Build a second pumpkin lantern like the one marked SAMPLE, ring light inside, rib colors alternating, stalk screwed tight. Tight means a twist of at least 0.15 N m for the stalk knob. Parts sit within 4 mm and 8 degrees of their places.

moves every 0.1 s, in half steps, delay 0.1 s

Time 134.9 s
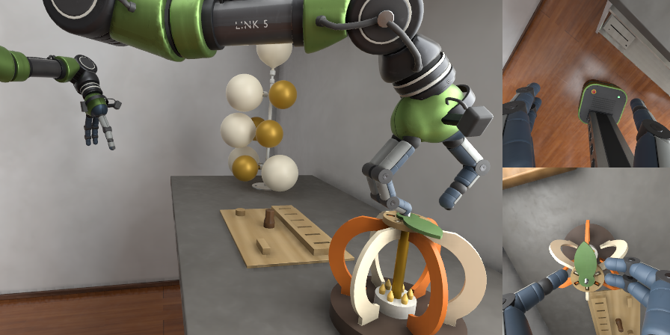C511 R556527349506600501401506485046t500468629i512532631m488531631e451469366 L382537514509599506574498433126t500575645i512426647m488426647e334476442

R498476502
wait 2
R498498500
hold
Rt500498503i500502502m500502502
Rt500488510i500511509m500511509
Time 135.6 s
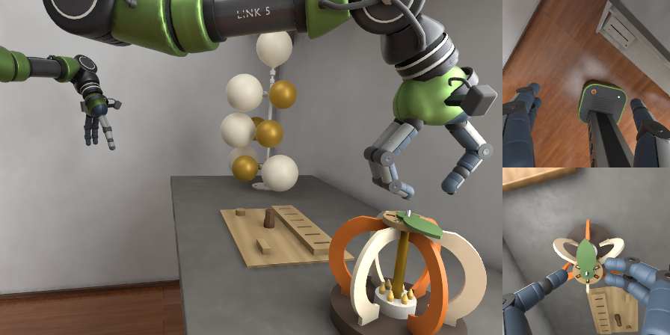C511 R556524349506600501401506485046t500468629i512532631m488531631e451469366 L382537514509599506574498433126t500575645i512426647m488426647e334476442

Rt500473516i500526516m500526516
Rt500464513i500532514m500532514
Rt500470507i500527508m500527508
Rm500515502
Rt500492499i500510499m500510499
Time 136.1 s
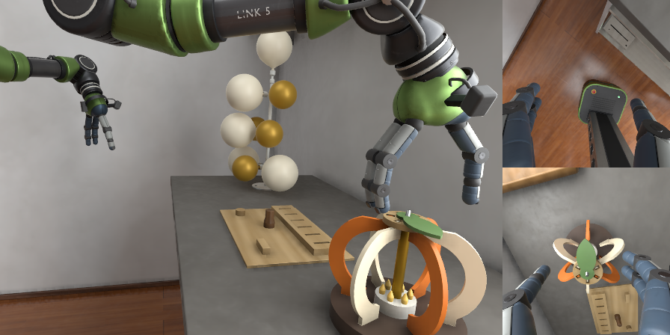C511 R556524349506600501401506485120t500430646i512567648m488567647e451469366 L382537514509599506574498433126t500575645i512426647m488426647e334476442

Rt500497500
hold
R495492505500492498500t500509500i500492500m500491500
R489482512499480496500t500512500i500488500m500488500
R483476523493460492500t500511500i500488500m500488500
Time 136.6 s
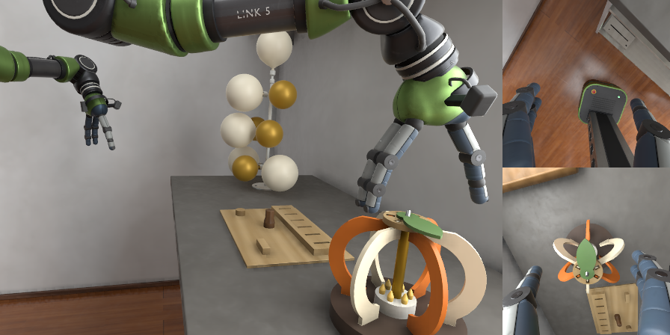C511 R555523350506600501402507483122t500429646i512569647m488568647e450469366 L382537514509599506574498433126t500575645i512426647m488426647e334476442

R473480537490436490500t500510499i500490499m500489499
R468488550485414484500t500511500i500489500m500489500
R464498560481396484500t500511500i500489500m500488500
R463504564477388483500t500512500i500488500m500488500
R465510566475384482500t500511500i500489500m500488500
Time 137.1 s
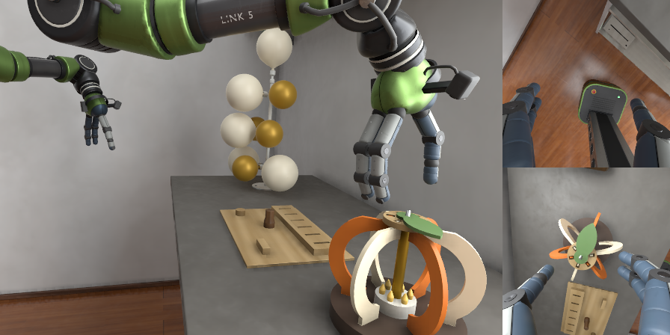C511 R550521358515599497424510436087t500446646i512552647m488551647e444472368 L382537514509599506574498433126t500575645i512426647m488426647e334476442

R467514568473382484500t500511500i500489500m500488500
R468518569472382486500t500511500i500488500m500488500
R471520567470384487500t500511500i500488500m500488500
R473522568468384489500t500512500i500488500m500488500
R473524566465384490500t500512500i500489500m500495500
